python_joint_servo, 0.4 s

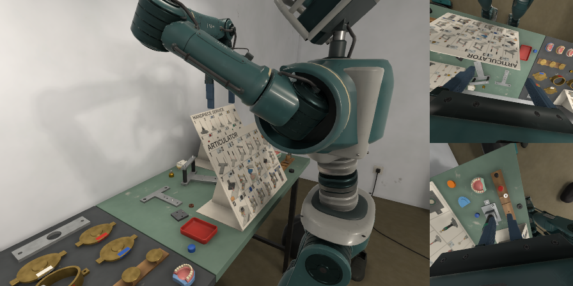R joints 85 102 -87 125 -91 88 118, 287 -439 202, -1 -1 -100, -100 9 1, 25. L joints 125 28 -94 111 -56 91 -97, 334 61 392, -1 0 -100, 0 100 0, 110. Torso joints 484. Base. Camera -84 700 510, 54 -78 -32, -82 -57 -1
right.servo_j([1.476, 1.779, -1.523, 2.181, -1.582, 1.533, 2.066])
right.gripper.move(0.025)
left.servo_j([2.189, 0.486, -1.632, 1.940, -0.972, 1.592, -1.697])
left.gripper.move(0.110)
torso.move(0.484)
base.move(0.000, 0.000, 0.000)

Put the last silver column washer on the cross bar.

right.servo_j([1.320, 1.734, -1.762, 2.115, -1.773, 1.188, 2.184])
left.servo_j([2.189, 0.486, -1.633, 1.942, -0.972, 1.591, -1.696])
